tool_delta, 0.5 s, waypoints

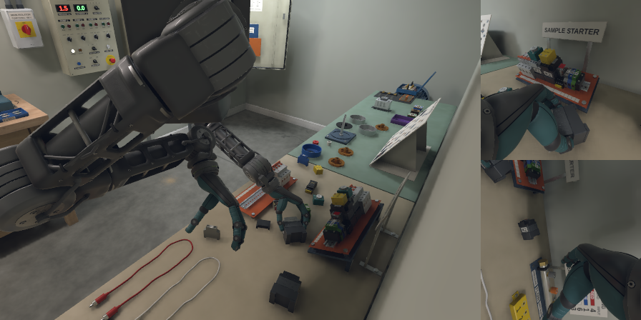R -53 473 452, -27 72 -64, 93 4 -35, 96, tips 15 -12 123, 21 106 124, 4 106 125, -13 107 122. L 184 652 670, 8 82 -57, -99 -1 -14, 57, tips 15 -11 124, 21 -83 126, 4 -82 126, -12 -84 121. Base. Camera 687, 1 51 86, 100 -2 0

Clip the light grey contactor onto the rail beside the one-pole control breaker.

R500500500501500500500t500500500i500500500r500500500 L500500500499499501481t504449483i499530493m501518496r500509500 B500500500
